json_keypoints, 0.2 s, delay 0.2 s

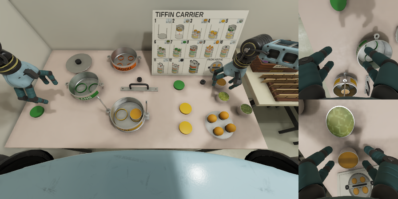R 480 -371 49, 0 0 -100, 25 97 0, 65, tips 19 -41 131, 19 41 131, -19 41 131, -19 -41 131. L 363 400 161, 0 0 -100, 100 -9 0, 67, tips 18 42 131, 19 -42 131, -19 -42 131, -19 42 131. Base. Head 0 63. Camera 116 0 575, 45 0 -89, 0 -100 0
{"right": {"points": [480.1, -371.5, 168.6, 469.2, -412.5, 48.5, 490.8, -329.9, 48.7], "thumb": [18.6, -40.7, 131.0], "index": [18.6, 40.8, 131.4], "middle": [-18.6, 40.8, 131.4], "ring": [-18.6, -40.8, 131.4]}, "left": {"points": [363.0, 399.6, 281.3, 406.6, 396.0, 161.3, 319.7, 404.1, 161.2], "thumb": [18.3, 41.5, 131.0], "index": [18.6, -42.0, 131.1], "middle": [-18.6, -41.9, 130.8], "ring": [-18.6, 42.3, 130.9]}, "base": [0.0, 0.0, 0.000], "head": [0.000, 1.098]}

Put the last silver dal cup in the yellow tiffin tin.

{"right": {"points": [478.8, -371.5, 152.3, 468.2, -412.7, 32.2, 489.9, -329.4, 32.5], "thumb": [18.6, -41.0, 131.1], "index": [18.6, 41.4, 131.5], "middle": [-18.6, 41.4, 131.5], "ring": [-18.6, -41.4, 131.5]}, "left": {"points": [363.1, 399.6, 280.8, 406.9, 396.1, 160.8, 319.6, 404.2, 160.7], "thumb": [18.3, 41.7, 131.0], "index": [18.6, -41.7, 131.0], "middle": [-18.6, -41.6, 131.5], "ring": [-18.6, 42.3, 130.8]}, "base": [-0.1, 0.0, 0.000], "head": [-0.001, 1.095]}
